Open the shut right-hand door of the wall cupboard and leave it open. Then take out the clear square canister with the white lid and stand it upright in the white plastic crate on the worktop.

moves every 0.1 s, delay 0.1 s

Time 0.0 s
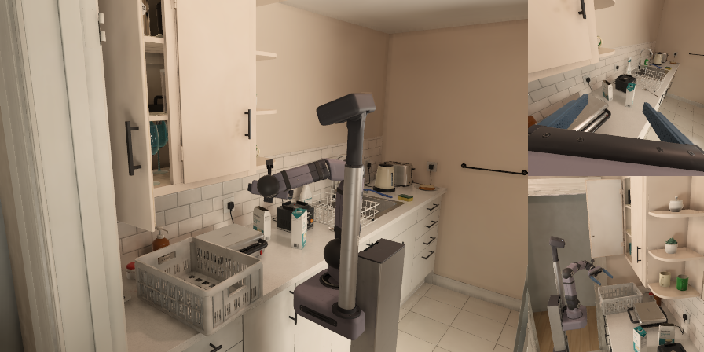C512 R508594601506533594599513489128e575563560

hold
R500498500
R500494500e500494500
R500487500e500486500
R500482500e500480500
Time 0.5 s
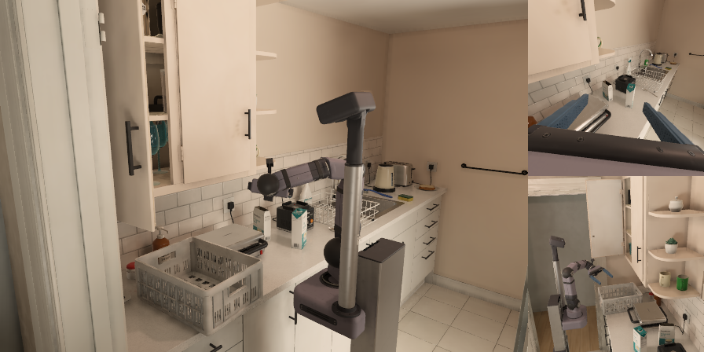C512 R508592601507533594599513489128e575562560

R500477500e500479500
R500474500e500479500
R500475500e500479500
R500479500e500479500
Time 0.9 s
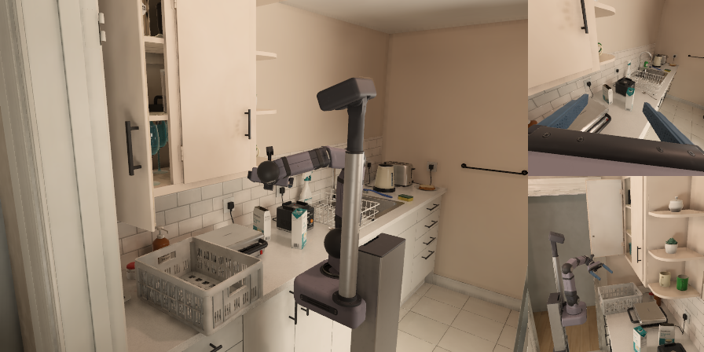C512 R508583601507533594599513489128e575553561

R500480500e500479500
R500480500e500479500
R500480500e500479500
R500479500e500479500
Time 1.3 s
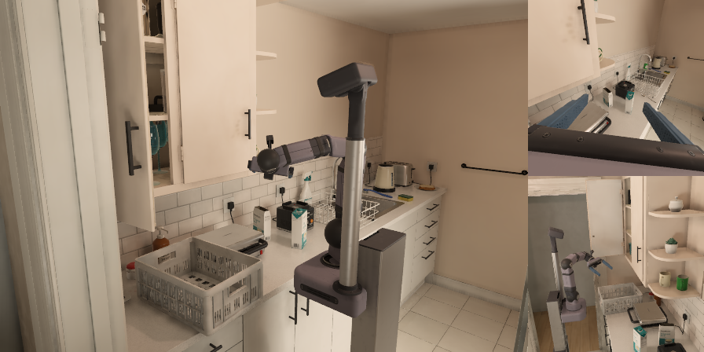C512 R508572601507533594599513489128e575544561

R500479500e500479500
R500479500e500479500
R500480500e500479500
R500479500e500479500
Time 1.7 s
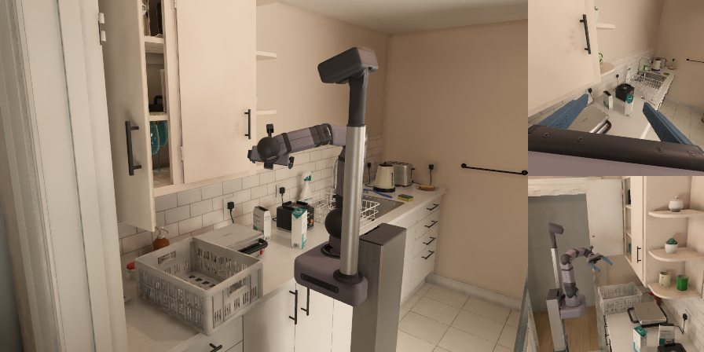C512 R508563601507533594599513489128e575535561

R500480500e500479500
R500483500e500479500
R500489500e500483500
R500495500e500491500
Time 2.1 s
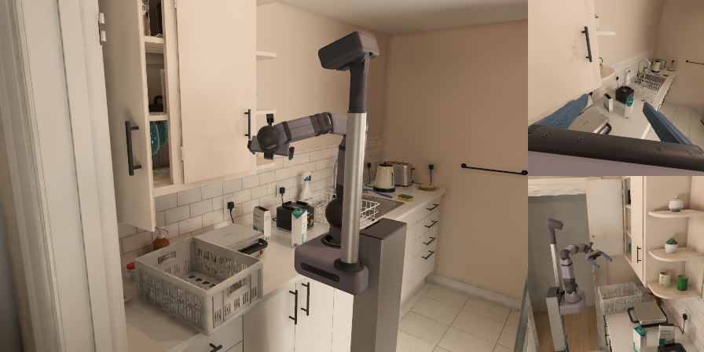C512 R508555601506533594599513489128e575525561

hold
hold
R503504503496507510500
R505510506492515520500
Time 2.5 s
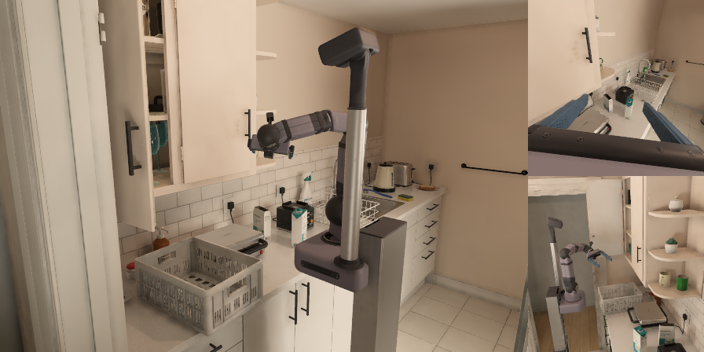C512 R508555601507534594598514487128e575523560

R506514508490523528500
R505516507489528534500
R504515506490531536500
R503514505491532536500
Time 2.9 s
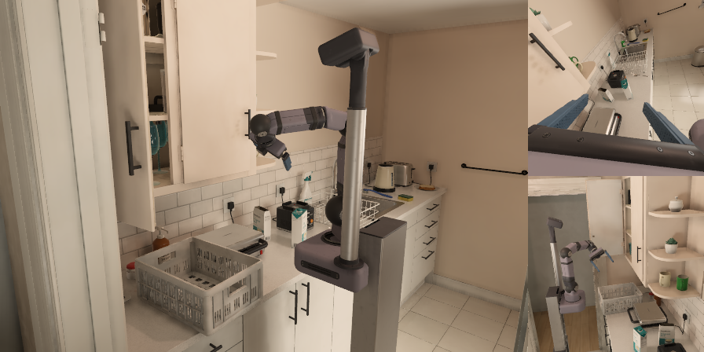C512 R510560604518552584577545455128e573523559

R500512505493533535500
R498509504494535533500
R495507504494536532500
R494505505495537532500
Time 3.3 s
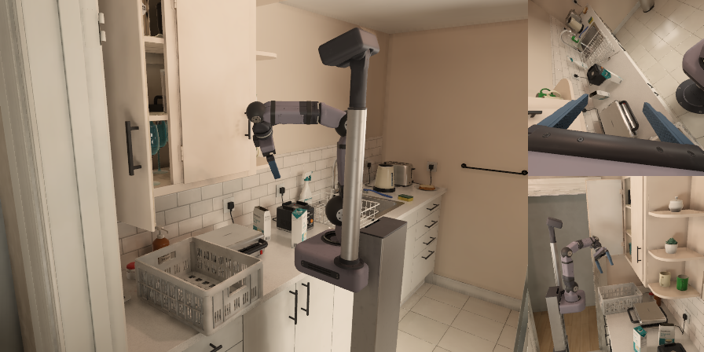C512 R510566606524575562504563422128e570523558

R493503506495537531500
R491500507495538530500
R489497508496539529500
R488496510496539528500
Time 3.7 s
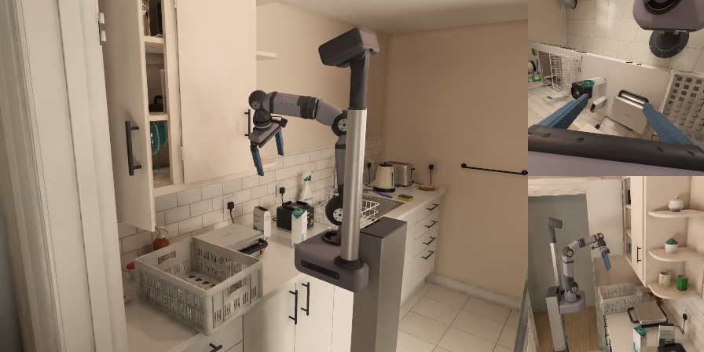C512 R506567609516589543435542437128e567523558

R487493512495540527500
R487489514494540527500
R488487516494540526500
R488485517493540526500
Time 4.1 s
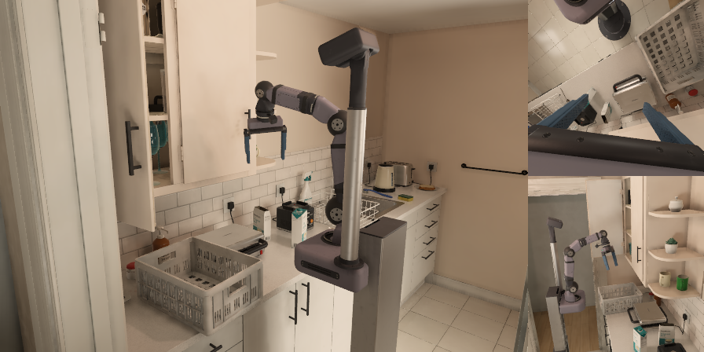C512 R500564614500596529401504488128e564523559

R488481519493541526500
R489478522492541526500
R491476524491540526500
R493474525490540526500
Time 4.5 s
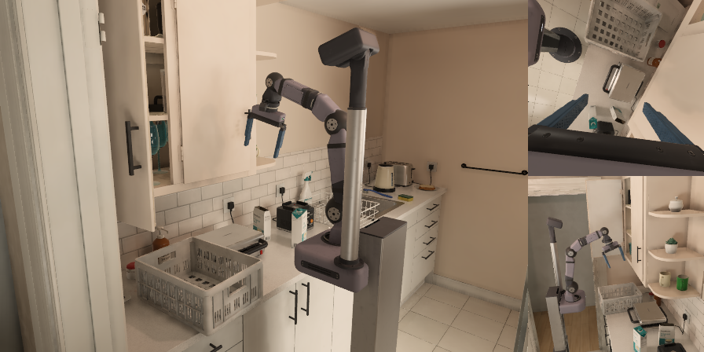C512 R495555623479595524419469550128e562523562

R495470527489539526500
R497467528489539527500
R500464529488538528500
R503462530487537529500
